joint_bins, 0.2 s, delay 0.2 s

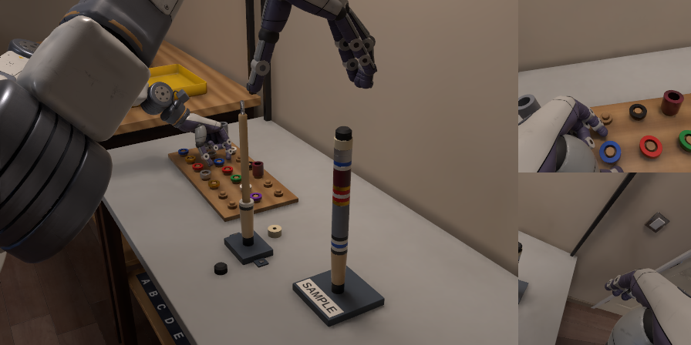R joints 127 39 -83 86 -91 97 -133, 556 -188 1226, 0 0 -100, 100 0 0, 96, tips 15 -12 123, 21 106 124, 4 106 125, -13 107 122, -28 104 102. L joints 78 85 -104 73 135 -25 -6, 535 602 774, 23 -45 -87, -89 -45 0, 26, tips 15 -18 124, 15 -75 125, 7 -44 74, -10 -40 66, -22 -39 59. Torso joints 584. Base. Camera 386 -806 1424, 16 88 -44, 98 -19 -3

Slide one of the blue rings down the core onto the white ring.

128 128 128 128 128 128 128 255 128 128 128 128 128 128 128 128 128 128 128 128 128 128 128 128 128 128 127 129 128 127 0 128 126 128 128 130 128 128 128 128 128 128 128 128 128 128 128 128 128 128
